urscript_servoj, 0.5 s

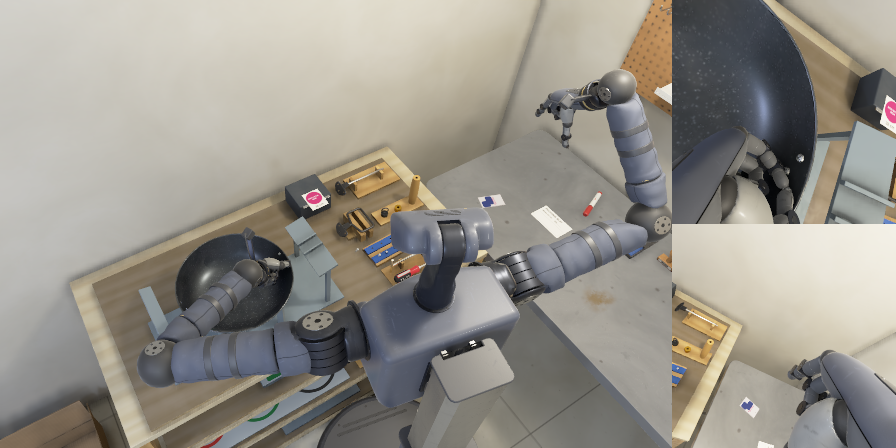R joints 13 100 37 97 101 -102 13, 373 -483 561, 0 0 -100, 100 0 0, 72, tips 15 -12 123, 15 106 124, 6 44 74, -10 40 66, -21 39 59. L joints 61 76 -83 127 63 -40 130, 458 194 178, 15 -87 -47, -56 -47 68, 0, tips 18 -36 106, 19 -54 108, 7 -44 66, -10 -42 59, -21 -41 54. Torso joints 731. Base. Camera -411 393 1478, 58 -23 -78, -35 -94 2
servoj([0.2348, 1.7492, 0.6428, 1.6906, 1.7640, -1.7722, 0.2297]) # right
rq_move(64) # right
set_thumb([0.015, -0.012, 0.123]) # right
set_index([0.015, 0.106, 0.124]) # right
set_middle([0.006, 0.044, 0.074]) # right
set_ring([-0.010, 0.040, 0.066]) # right
set_little([-0.021, 0.039, 0.059]) # right
servoj([1.0725, 1.3339, -1.4480, 2.2093, 1.0920, -0.7051, 2.2701]) # left
rq_move(255) # left
set_thumb([0.018, -0.036, 0.106]) # left
set_index([0.019, -0.054, 0.108]) # left
set_middle([0.007, -0.044, 0.066]) # left
set_ring([-0.010, -0.042, 0.059]) # left
set_little([-0.021, -0.041, 0.054]) # left
set_torso([0.731])
set_base([0.000, 0.000, 0.0000])

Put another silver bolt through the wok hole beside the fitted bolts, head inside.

servoj([0.2338, 1.7498, 0.6424, 1.6901, 1.7643, -1.7710, 0.2296]) # right
rq_move(65) # right
set_index([0.016, 0.106, 0.124]) # right
set_ring([-0.010, 0.040, 0.067]) # right
servoj([1.0726, 1.3334, -1.4481, 2.2084, 1.0926, -0.7051, 2.2695]) # left
rq_move(241) # left
set_thumb([0.018, -0.033, 0.106]) # left
set_index([0.018, -0.062, 0.108]) # left
set_middle([0.007, -0.044, 0.073]) # left
set_ring([-0.010, -0.042, 0.063]) # left
set_little([-0.022, -0.041, 0.057]) # left
set_base([0.000, 0.000, -0.0003])
